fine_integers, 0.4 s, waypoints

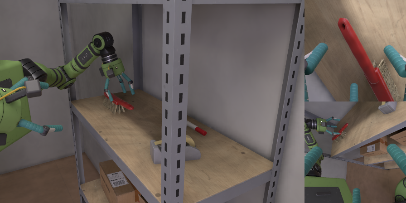R 322 -57 236, 18 91 -38, 86 -34 -39, 102. L 306 464 102, 32 1 -95, -68 -69 -24, 92. Camera 689 -530 462, -24 91 -34, 97 25 0
32205,-5695,23556,-18452,-9392,-8546,10194,30568,46393,10243,-27313,11696,-4464,9221

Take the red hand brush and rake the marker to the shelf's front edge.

32214,-5690,23546,-18453,-9391,-8545,10197,31793,46493,6394,-27266,11842,-4470,8266
